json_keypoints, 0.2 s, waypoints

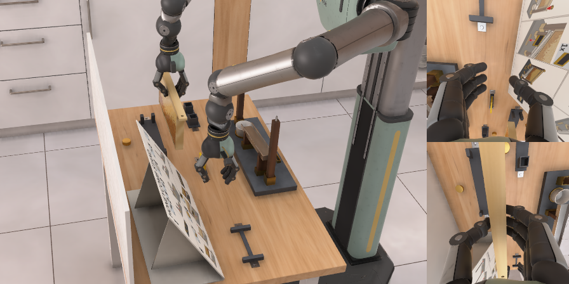R 612 -107 219, -3 0 -100, -100 0 3, 17, tips 0 -18 145, 23 17 146, 0 17 146, -23 17 147. L 554 241 131, 0 -1 -100, 100 0 0, 40, tips 0 30 145, 23 -28 146, 0 -28 146, -23 -28 146. Base. Camera 961 1574 1266, -23 -78 -59, -96 26 3
{"right": {"points": [615.2, -106.7, 338.9, 630.6, -106.7, 218.4, 593.3, -106.6, 219.4], "thumb": [0.0, -17.6, 144.5], "index": [23.0, 17.4, 146.5], "middle": [0.0, 17.3, 146.2], "ring": [-23.0, 17.0, 147.1]}, "left": {"points": [553.4, 242.3, 250.6, 583.9, 241.1, 130.8, 523.8, 241.4, 130.5], "thumb": [0.0, 29.9, 145.2], "index": [23.0, -28.0, 146.4], "middle": [0.0, -27.8, 146.3], "ring": [-23.0, -28.2, 146.5]}, "base": [0.0, 0.0, 0.000]}

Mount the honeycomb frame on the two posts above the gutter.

{"right": {"points": [577.4, -81.0, 357.2, 584.4, -80.6, 236.9, 562.1, -80.5, 237.6], "thumb": [0.0, 5.4, 133.5], "index": [23.0, 3.7, 141.5], "middle": [0.0, 5.2, 141.6], "ring": [-23.0, 2.3, 141.7]}, "left": {"points": [552.7, 253.7, 249.6, 583.1, 253.1, 129.7, 523.0, 253.3, 129.6], "thumb": [0.0, 29.8, 145.3], "index": [23.0, -28.0, 146.1], "middle": [0.0, -27.9, 146.1], "ring": [-23.0, -27.6, 146.4]}, "base": [0.0, -0.1, 0.000]}
